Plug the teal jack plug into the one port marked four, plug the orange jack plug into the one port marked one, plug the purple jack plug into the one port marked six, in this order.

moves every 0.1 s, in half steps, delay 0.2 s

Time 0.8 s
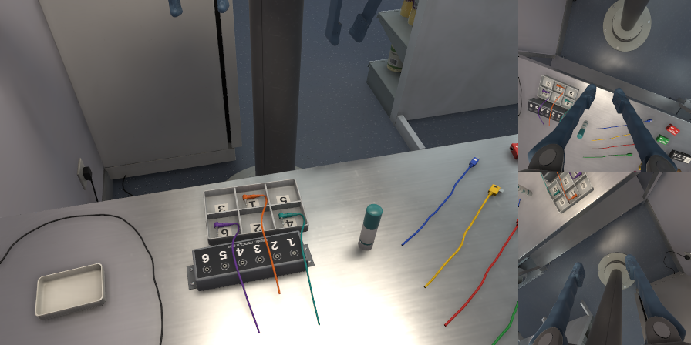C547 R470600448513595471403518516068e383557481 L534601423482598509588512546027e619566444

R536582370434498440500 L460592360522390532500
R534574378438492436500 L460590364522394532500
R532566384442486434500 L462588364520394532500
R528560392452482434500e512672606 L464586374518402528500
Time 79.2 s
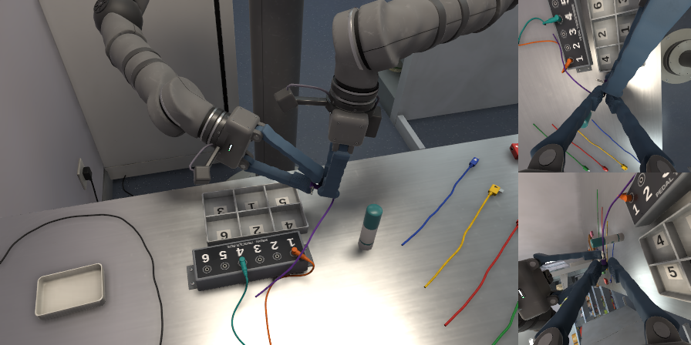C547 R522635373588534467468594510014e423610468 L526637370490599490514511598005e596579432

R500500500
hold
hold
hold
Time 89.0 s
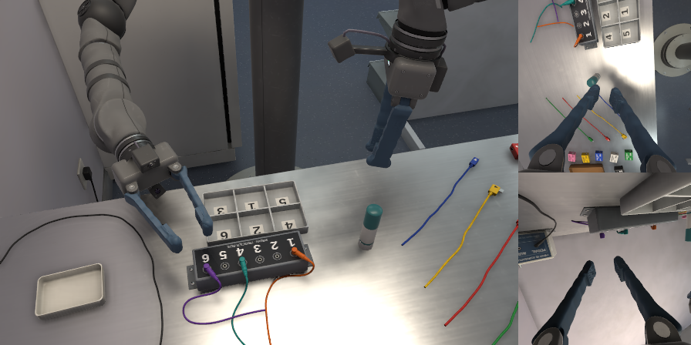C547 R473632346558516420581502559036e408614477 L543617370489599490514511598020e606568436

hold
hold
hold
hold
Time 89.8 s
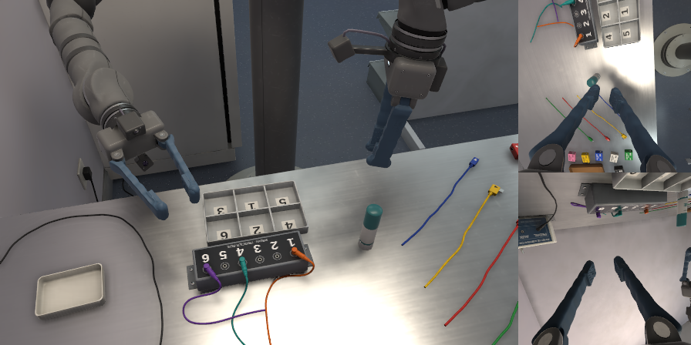C547 R470623352559516421580501560036e396605479 L543617370489599490514511598020e606568436

hold
hold
hold
hold
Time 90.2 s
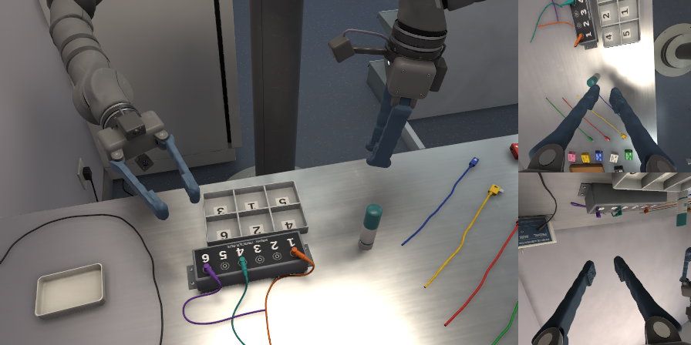C547 R470623352559516421580501560036e396605479 L543617370489599490514511598020e606568436

done
